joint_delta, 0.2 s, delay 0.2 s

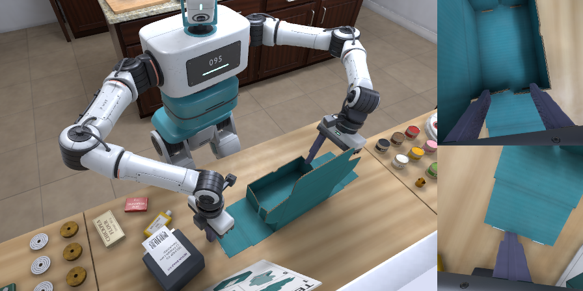R joints 99 47 -109 94 -85 78 -52, 491 -264 12, 0 -1 -100, 99 14 0, 0. L joints 94 35 -93 81 -73 79 -49, 531 121 82, -2 -30 -95, -100 6 0, 72. Torso joints 341. Base. Camera 802 -447 826, -54 37 -75, 58 82 -1

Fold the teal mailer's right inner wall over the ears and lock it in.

R504495506498508502497501 L489496492495496496498501 T499 B500500500
